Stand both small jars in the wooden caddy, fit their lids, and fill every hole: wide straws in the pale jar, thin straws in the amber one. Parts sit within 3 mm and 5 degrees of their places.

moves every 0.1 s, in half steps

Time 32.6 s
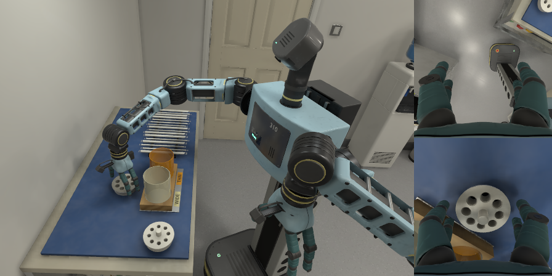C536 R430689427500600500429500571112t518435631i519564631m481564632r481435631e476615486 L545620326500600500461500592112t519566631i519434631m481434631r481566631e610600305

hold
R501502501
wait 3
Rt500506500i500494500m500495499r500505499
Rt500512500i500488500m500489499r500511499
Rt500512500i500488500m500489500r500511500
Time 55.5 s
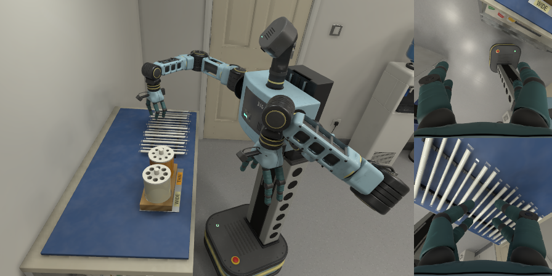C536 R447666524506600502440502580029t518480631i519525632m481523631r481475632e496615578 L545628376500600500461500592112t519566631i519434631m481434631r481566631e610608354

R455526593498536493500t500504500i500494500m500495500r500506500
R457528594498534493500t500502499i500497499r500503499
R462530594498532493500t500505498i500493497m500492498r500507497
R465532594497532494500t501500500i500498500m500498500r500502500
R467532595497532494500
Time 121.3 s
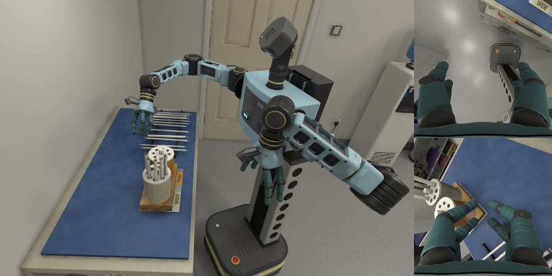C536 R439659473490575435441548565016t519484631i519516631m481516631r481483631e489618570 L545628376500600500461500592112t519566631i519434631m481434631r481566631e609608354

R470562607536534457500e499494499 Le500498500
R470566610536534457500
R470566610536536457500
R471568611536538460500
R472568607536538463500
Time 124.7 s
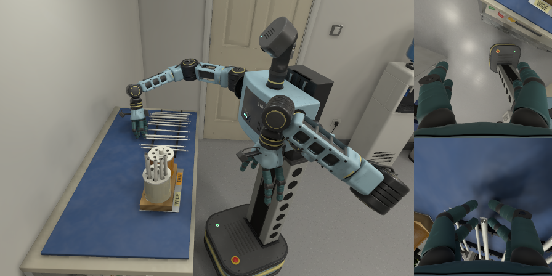C536 R429692512516593466503534594016t519484631i519516631m481516631r481483631e486623565 L545628376500600500461500592112t519566631i519434631m481434631r481566631e610608354

hold
hold
hold
Rt500504500i500496500m500495500r500504500
hold
Rt500504500i500495500m500495500r500504500
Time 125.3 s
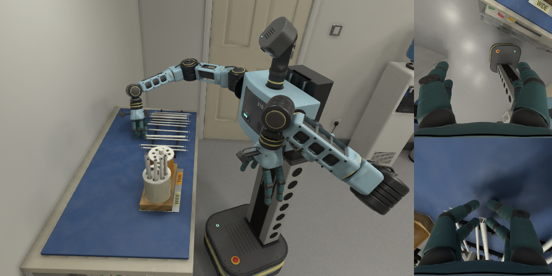C536 R429692512516593466503534594010t519487631i519513631m481513631r481486631e486623565 L545628376500600500461500592112t519566631i519434631m481434631r481566631e610608354

Rt500504500i500495500r500502500
Rt500504500i500495500m500500499r500499500
Rt500504500i500495500m500500499
Rt500504500i500495500
Rt500504500i500495500
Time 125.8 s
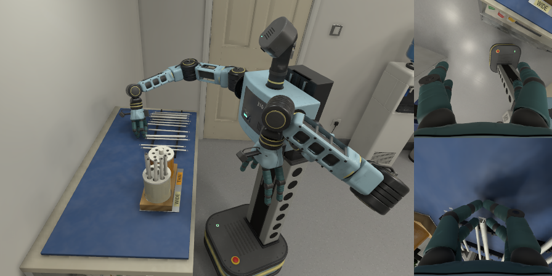C536 R429692512516593466503534594000t518493631i519507631m481513631r481485631e486623565 L545628376500600500461500592112t519566631i519434631m481434631r481566631e610608354

Rt500501499i500498499m500497499r500504499
hold
Rt500502499i500497498m500496499r500506499
Rr500505499
hold
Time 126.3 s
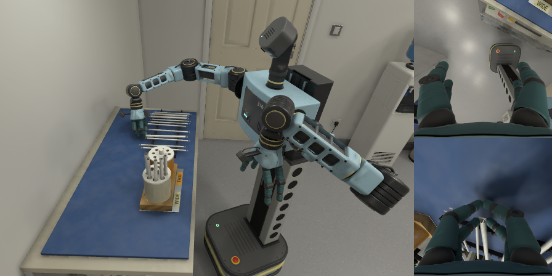C536 R429692512516593466503534594000t518493631i519506631m481513631r481487631e486623565 L545628376500600500461500592112t519566631i519434631m481434631r481566631e610608354

Rm500496499
hold
hold
R501474504e499486501
R503448503497498503500e506478511
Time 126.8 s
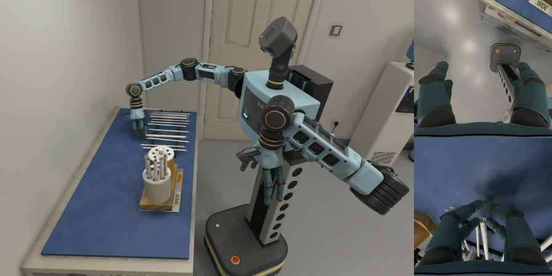C536 R429690512515593466503534594000t518493631i519506631m481512631r481487631e486623566 L545628376500600500461500592112t519566631i519434631m481434631r481566631e610608354

R512412484490490516500e518468531
R526390461481482529500
R536374440473474540500
R542366430470470546500
R545362424468468547500
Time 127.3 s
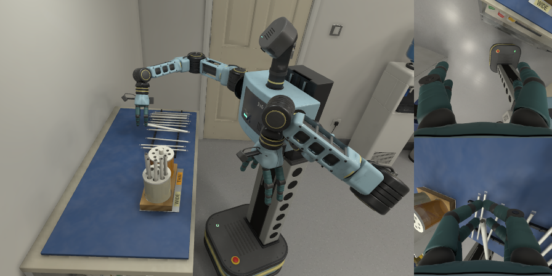C536 R434665501499589453479545587000t518493631i519507631m481512631r481487631e493617575 L545628376500600500461500592112t519566631i519434631m481434631r481566631e609608354

R548362421468468547500
R552364420467468546500
R555366420467468546500
R558368417467470543500
R561372417467470540500
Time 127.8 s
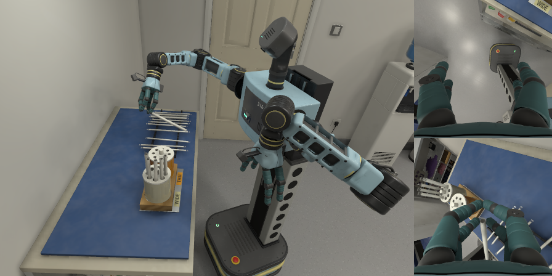C536 R445636483484572433444549567000t518493631i519507631m481512631r481487631e498614580 L545628376500600500461500592112t519566631i519434631m481434631r481566631e609608354

R563374414468470539500e496478493
R565378410468470539500
R565386401467470540500
R564396393465468542500
R561414381466466545500
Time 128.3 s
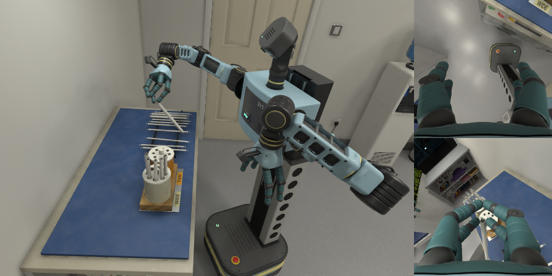C536 R458611462482550415418540541000t518493631i519507631m481512631r481487631e495609576 L545628376500600500461500592112t519566631i519434631m481434631r481566631e609608354

R557430372466464545500
R551454360466464545500e445494425
R544470356464464543500e442504411
R538486359465464542500e444512402
R533494373467468537500e451524403
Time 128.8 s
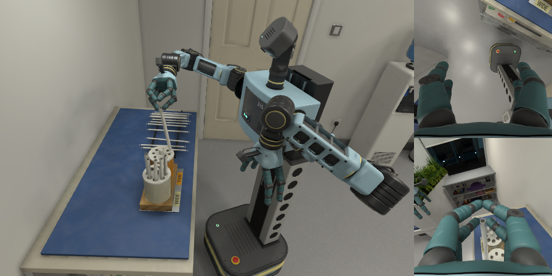C536 R467602432495524403402516509000t518493631i519507631m481512631r481487631e483608560 L545628375500600500461500592112t519566631i519434631m481434631r481566631e609608354

R524504406475476529500
R514512442483486517500
R508512474492494509500
hold
R503502500
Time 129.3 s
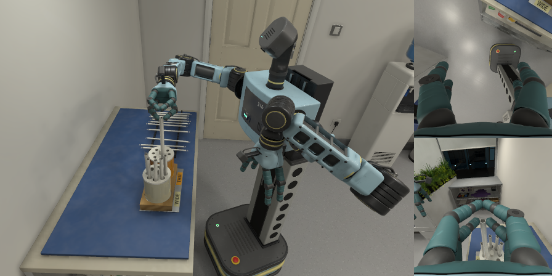C536 R470603421501515401400506500000t518493631i519507631m481512631r481487631e479612549 L545628375500600500461500592112t519566631i519434631m481434631r481566631e610608354

hold
hold
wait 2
R501498504
R500498506
hold
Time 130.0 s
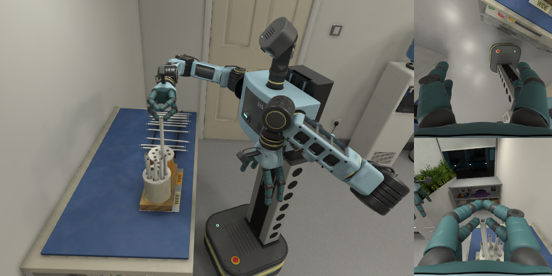C536 R470603421501515401400506500000t518493631i519507631m481512631r481487631e478612549 L545628375500600500461500592112t519566631i519434631m481434631r481566631e610608354

R501500504
hold
hold
R507502504499500501500
R509504505
R509508505
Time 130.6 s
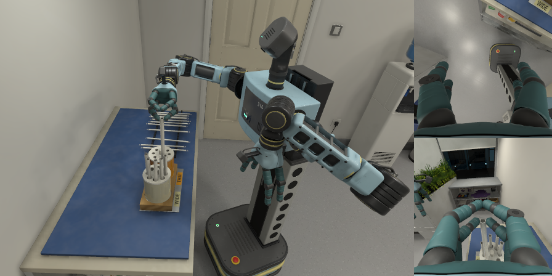C536 R470604422501514401400505500000t518493631i519507631m481512631r481487631e479613550 L545628375500600500461500592112t519566631i519434631m481434631r481566631e610608354

R506512503499500501500
R503518503
R501524501
R501540501
R501556501
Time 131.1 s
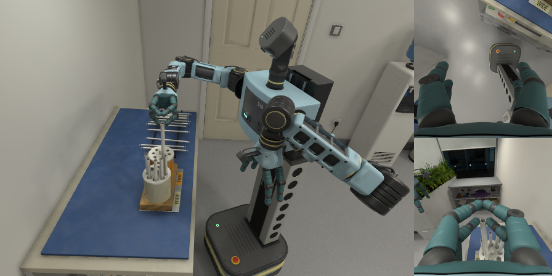C536 R471610421501514401400505500000t518493631i519507631m481512631r481487631e479615551 L545628375500600500461500592112t519566631i519434631m481434631r481566631e610608354

R501578501
R500592503
R501600501e503544506
R501596501e504546504
R501580501e504544499
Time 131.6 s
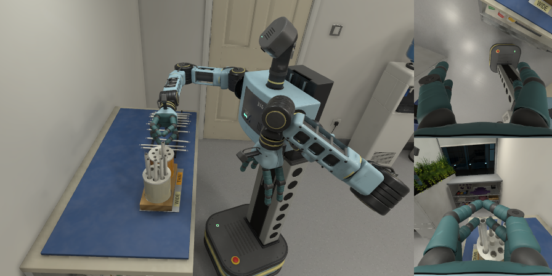C536 R470630421501514401400505500000t518493631i519507631m481512631r481487631e479623552 L545628375500600500461500592112t519566631i519434631m481434631r481566631e610608354

R501562501e504538499
R501536501e503524500
Re500508497
R503504503
hold
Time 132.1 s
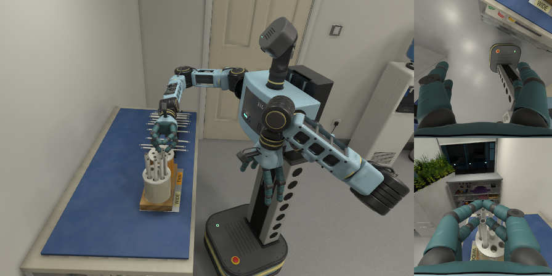C536 R470636421501514401400505500000t518493631i519507631m481512631r481487631e480628552 L545628375500600500461500592112t519566631i519434631m481434631r481566631e610608354

hold
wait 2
Rt500499500i500500499m500498500r500502499
Rt500494500i500505500m500501500r500500499
Rt500492500i500509500m500503500r500498500
Rt500493500m500503500r500498500
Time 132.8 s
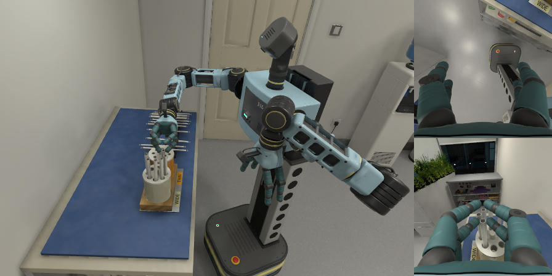C536 R470636421501514401400505500006t519488631i519510631m481514631r481486631e480628552 L545628375500600500461500592112t519566631i519434631m481434631r481566631e609608354

Rr500498500
R501498504
R499496524501500499500
R494494547506504494500
R483504578517512486500
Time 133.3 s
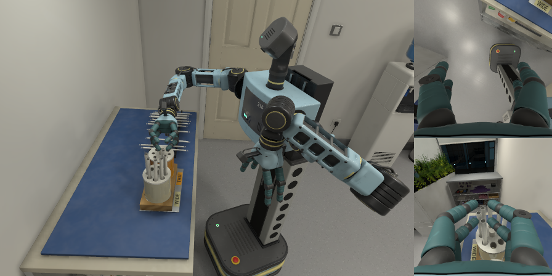C536 R470636425500515401400506501015t519484631i519516631m481516631r481484631e481628555 L545628375500600500461500592112t519566631i519434631m481434631r481566631e609608354

R471514600528520480500e533448579
R460528617538528472500
R454532625542530468500
R450536630545532465500
R450536633545532465500
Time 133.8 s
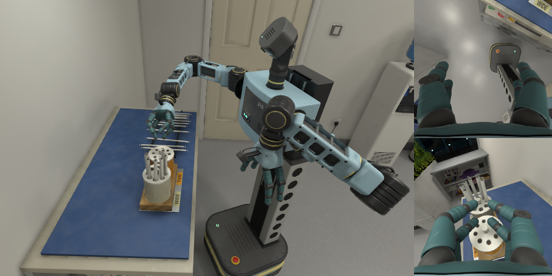C536 R461642449488540409405523522015t519484631i519516631m481516631r481484631e490619572 L545628376500600500461500592112t519566631i519434631m481434631r481566631e610608354

R449538634546532464500
R450540635546534464500
R452542637545534465500
R455544637545536465500
R455544637543536467500
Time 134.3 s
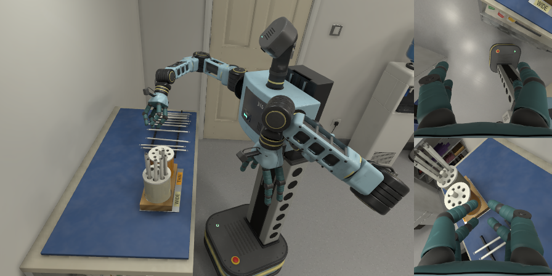C536 R451651478483570431422534553015t519484631i519516631m481516631r481484631e500617581 L545628376500600500461500592112t519566631i519434631m481434631r481566631e609608354

R455546637545538465500
R455550640543538467500
R453552641542538465500
R455554642542538465500
R455556642542536465500e489496492 Le500500500
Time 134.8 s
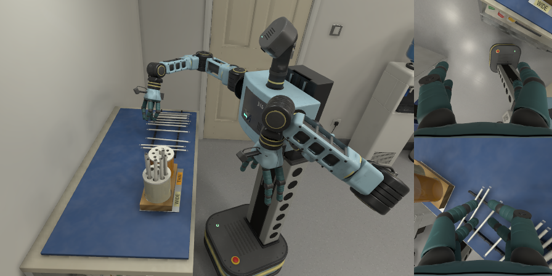C536 R441663508489590459450531581015t519484631i519516631m481516631r481484631e503617583 L545628376500600500461500592112t519566631i519434631m481434631r481566631e609608354

R458560639542536468500
R458560639542538471500
R459564638545538474500
R462564635545540474500
R464562627545536476500
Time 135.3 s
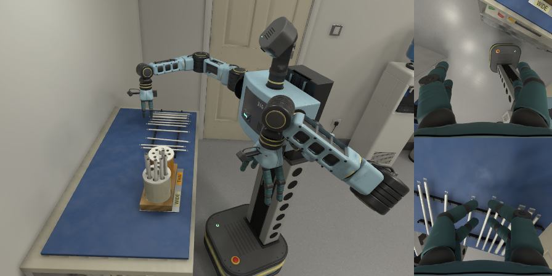C536 R432676539503599488480512597015t519484631i519516631m481516631r481484631e498618580 L545628376500600500461500592112t519566631i519434631m481434631r481566631e609608354

R468556614539534479500
R475544590532526484500
R483534564524518490500
R489518537514510494500
R498508517
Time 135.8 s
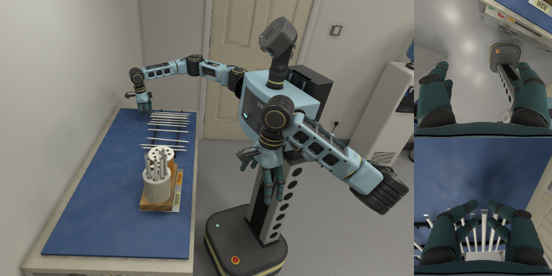C536 R427686558516599507498493600015t519484631i519516631m481516631r481484631e492620574 L545628376500600500461500592112t519566631i519434631m481434631r481566631e609608354

Re496494496
hold
R503498500501500501500
hold
hold
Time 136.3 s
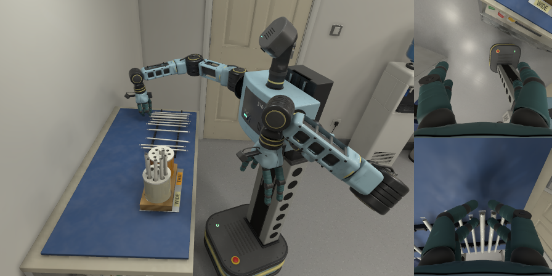C536 R427686558516598509499491600015t519484631i519516631m481516631r481484631e492619573 L545628376500600500461500592112t519566631i519434631m481434631r481566631e609608354

R501510501
R501520501
R503522500
R503518500
R503512500
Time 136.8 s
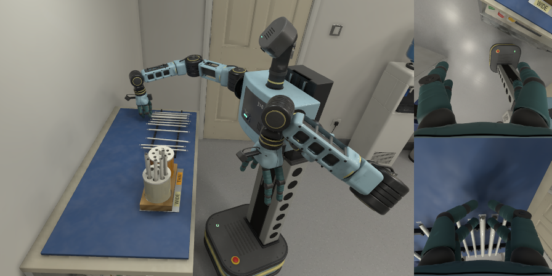C536 R427689558516598509499491600015t519484631i519516631m481516631r481484631e491620573 L545628376500600500461500592112t519566631i519434631m481434631r481566631e609608354

R504510501
R504508501
R504508501
hold
hold
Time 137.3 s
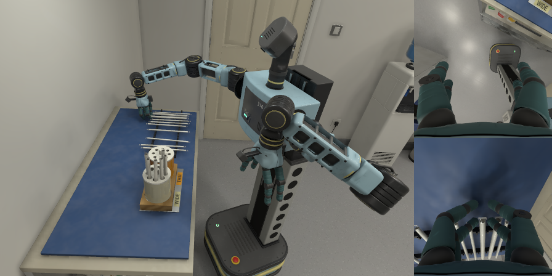C536 R428691559516598509499491600015t519484631i519516631m481516631r481484631e491621573 L545628376500600500461500592112t519566631i519434631m481434631r481566631e609608354

hold
hold
hold
hold
R503498497
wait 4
R501500501
hold
hold
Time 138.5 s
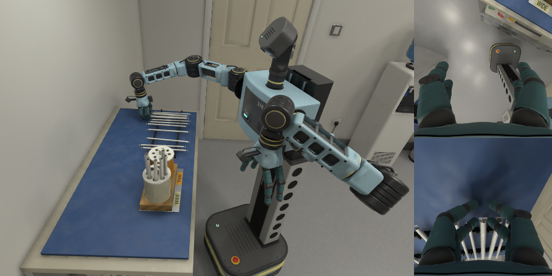C536 R428692558516598509499491600015t519484631i519516631m481516631r481484631e491621573 L545628376500600500461500592112t519566631i519434631m481434631r481566631e609608354

R503500500
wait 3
Rt500504500i500496500m500494500r500505500
hold
Rt500504500i500496500m500494500r500505500
Rt500504500i500496500m500500499r500500499
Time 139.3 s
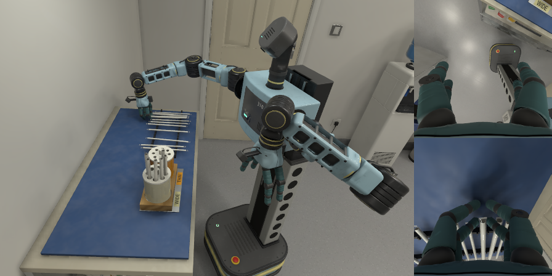C536 R428692558516598509499491600007t519489631i519512631m481513632r481486632e491621573 L545628376500600500461500592112t519566631i519434631m481434631r481566631e609608354

Rt500504500i500496500m500500499r500500499
Rt500504500i500496500
Rt500504500i500496500
Rt500504500i500496500
Rt500500499i500499500m500498499
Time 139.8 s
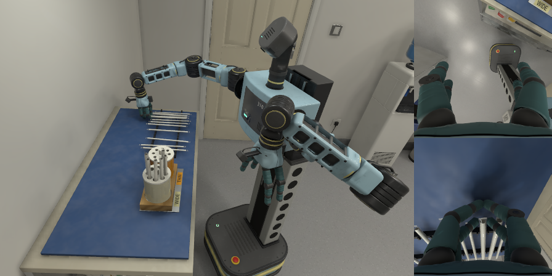C536 R428692558516598509499491600000t518494631i519508631m481514631r481485631e491621573 L545628376500600500461500592112t519566631i519434631m481434631r481566631e609608354

Rt500501499i500498499m500495498r500504499
hold
Rt500502500i500497499m500495499
Rr500504499
hold
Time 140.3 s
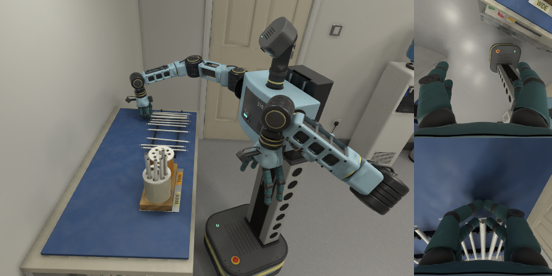C536 R428692558516598509499491600000t518494631i519507631m481513631r481486631e491621573 L545628376500600500461500592112t519566631i519434631m481434631r481566631e609608354

Rt500502499
hold
R501486499
R501464496
R502438480493494504500
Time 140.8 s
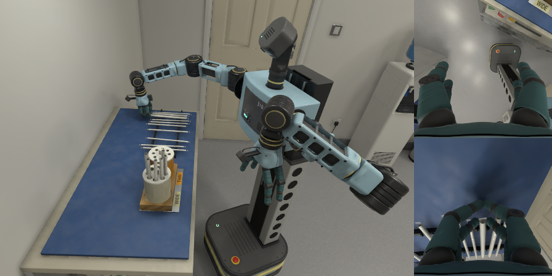C536 R428689558515598509499491600000t518494631i519507631m481512631r481486631e492620573 L545628376500600500461500592112t519566631i519434631m481434631r481566631e609608354

R509416453482484513500
R516402426472474520500
R522392408465468525500
R523388398461464526500
R522386393458464526500
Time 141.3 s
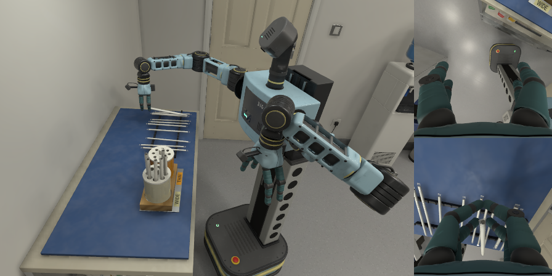C536 R430667540499599489478511597000t518494631i519507631m481512631r481486631e498617580 L545628376500600500461500592112t519566631i519434631m481434631r481566631e609608354

R523388392457464528500
R523390392457464528500
R523392389458464526500
R525392388458464526500
R526394386458464526500e496482493
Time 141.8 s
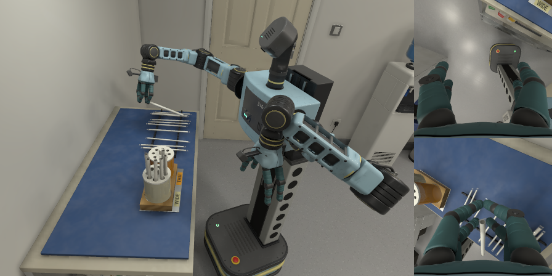C536 R434644516486590458450530581000t518494631i519507631m481512631r481486631e501615582 L545628376500600500461500592112t519566631i519434631m481434631r481566631e609608354

R525396385460464528500
R526396383461466529500
R526398383464466529500
R526400381464466529500
R527402379464466529500
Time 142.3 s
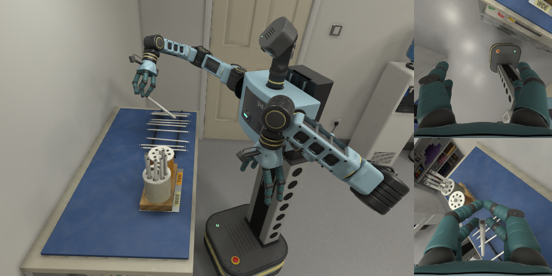C536 R439621490483572433425534556000t518494631i519507631m481512631r481486631e498611579 L545628376500600500461500592112t519566631i519434631m481434631r481566631e609608354

R527406376462466530500
R529408375462464530500
R530416376461464532500e461490451
R532424378460462533500e462494450
R534438375461466532500e464498448
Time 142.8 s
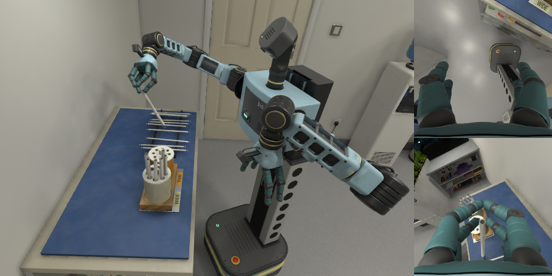C536 R444603463489548413406525525000t518494631i519507631m481512631r481486631e490609570 L545628376500600500461500592112t519566631i519434631m481434631r481566631e609608354

R540448369464472529500
R544468362468478528500
R551490358468482528500
R555510362469484526500
R555522373471484525500e470522430
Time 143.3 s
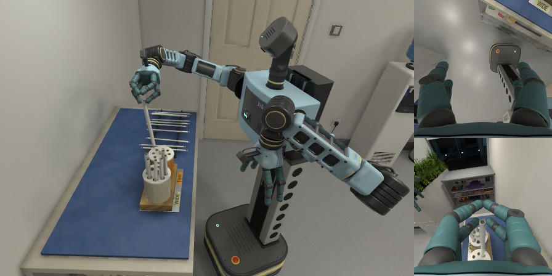C536 R454598433497526404401508506000t518494631i519507631m481512631r481486631e481610555 L545628375500600500461500592112t519566631i519434631m481434631r481566631e609608354

R547528399475486520500
R533530431480490515500
R519524463
R508516486
hold
